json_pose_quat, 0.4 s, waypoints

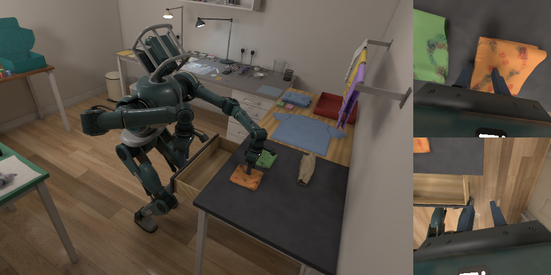R 400 -304 977, 1 0 -100, 25 -97 0, 36. L 592 17 778, 0 -6 -100, -1 -100 6, 44. Base. Camera 813 -915 1592, -38 73 -57, 86 50 6
{"right": {"position": [0.400, -0.304, 0.977], "rotation": [0.002, -0.992, -0.128, -0.004], "gripper": 0.036}, "left": {"position": [0.592, 0.017, 0.778], "rotation": [0.028, 1.000, -0.005, 0.000], "gripper": 0.044}, "base": [0.000, 0.000, 0.000]}

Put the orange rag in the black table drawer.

{"left": {"position": [0.592, 0.017, 0.770]}}
